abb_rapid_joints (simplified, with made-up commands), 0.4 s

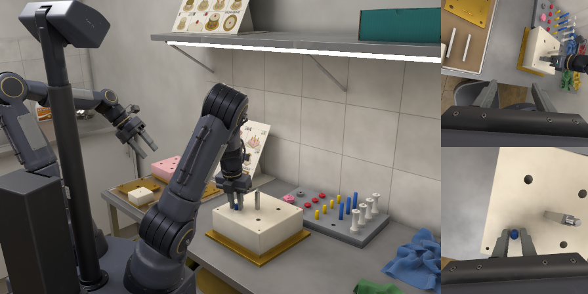R joints 1 21 9 114 -37 44 31, 439 -201 118, 17 -1 -99, 0 -100 1, 21. L joints -16 -3 -6 113 16 56 -5, 383 111 285, 21 -57 -79, -15 -82 55, 64. Torso joints 531. Base. Camera -628 -757 749, 82 47 -33, 49 -87 -3
T_ROB_R: MoveAbsJ [1.3,20.5,9.2,113.9,-36.5,44.0,31.4], v10, fine, tool0;
T_ROB_R: g_MoveTo 20.8;
T_ROB_L: MoveAbsJ [-15.6,-2.5,-6.2,112.8,15.7,55.7,-5.0], v10, fine, tool0;
T_ROB_L: g_MoveTo 64.3;
Set_torso [530.5];
Set_base [0.0,0.0,0.0];

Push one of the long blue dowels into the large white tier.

T_ROB_R: MoveAbsJ [1.6,19.1,9.7,113.1,-35.2,46.0,29.8], v30, fine, tool0;
T_ROB_R: g_MoveTo 30.4;
T_ROB_L: MoveAbsJ [-15.6,-2.6,-6.2,112.8,15.6,55.7,-5.0], v10, fine, tool0;
